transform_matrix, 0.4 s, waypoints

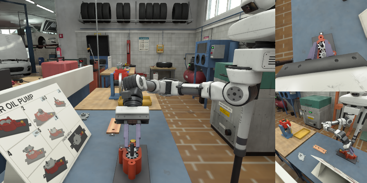R 662 249 99, -6 68 -73, 100 9 0, 24. Base. Camera 605 741 383, 8 -97 -23, -100 -8 0
matrix: -0.067 0.996 -0.060 0.662 0.727 0.090 0.681 0.249 0.683 0.001 -0.730 0.099; gripper: 0.024
base: 0.000 0.000 0.000

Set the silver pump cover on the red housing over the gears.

matrix: -0.067 0.996 -0.058 0.676 0.725 0.089 0.683 0.232 0.685 0.004 -0.729 0.138; gripper: 0.046
